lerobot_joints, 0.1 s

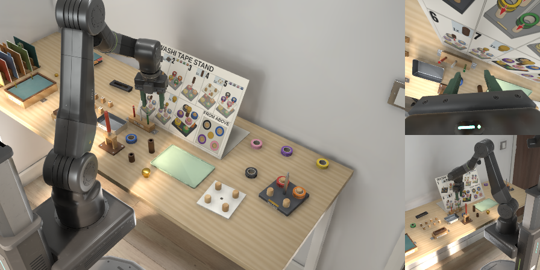R joints -21 33 92 0 55 -6, 513 102 121, 0 0 -100, 45 -90 0, 55. Torso joints 426. Base. Camera -434 -840 1126, 60 45 -66, 61 -79 1
{"j1.pos": -20.8, "j2.pos": 33.2, "j3.pos": 92.0, "j4.pos": -0.1, "j5.pos": 54.8, "j6.pos": -5.6, "grip.pos": 50, "t1.pos": 426.1, "forward.pos": 0.0, "left.pos": 0.0, "turn_left.pos": 0.0}

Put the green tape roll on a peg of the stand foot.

{"j1.pos": -27.5, "j2.pos": 35.4, "j3.pos": 88.3, "j4.pos": 0.1, "j5.pos": 56.2, "j6.pos": 1.2, "grip.pos": 50, "t1.pos": 426.1, "forward.pos": 0.0, "left.pos": 0.0, "turn_left.pos": 0.0}
